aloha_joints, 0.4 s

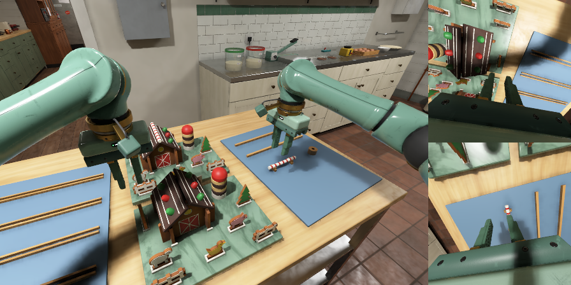R joints 88 63 -66 85 129 -128 -25, 527 -432 126, 0 1 -100, 100 3 0, 32. L joints 100 5 -73 76 135 -135 -59, 522 -10 178, 1 1 -100, 0 100 1, 23. Torso joints 264. Base. Head -26 34. Camera 177 -39 477, 74 -36 -56, -44 -90 0
[1.750, 0.086, -1.275, 1.331, 2.364, -2.364, -1.031, 0.21, 1.540, 1.094, -1.155, 1.490, 2.252, -2.226, -0.444, 0.29, 0.264, 0.000, 0.000, 0.000, -0.451, 0.599]

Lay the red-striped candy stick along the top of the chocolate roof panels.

[1.755, 0.084, -1.276, 1.325, 2.370, -2.366, -1.033, 0.21, 1.406, 1.039, -1.072, 1.231, 2.035, -2.070, -0.780, 0.29, 0.264, 0.000, 0.000, 0.000, -0.449, 0.600]
